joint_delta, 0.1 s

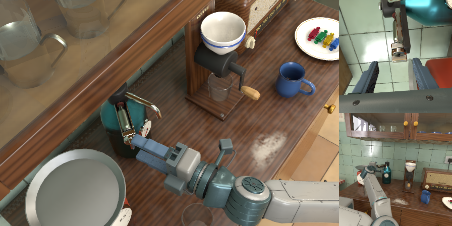R joints 0 109 96 136 15 -38 150, 181 525 1093, -16 99 0, 0 0 -100, 55. Torso joints 561. Camera -23 233 1742, 39 39 -84, 63 -78 -7

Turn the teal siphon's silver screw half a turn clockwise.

R544461530546553492512500
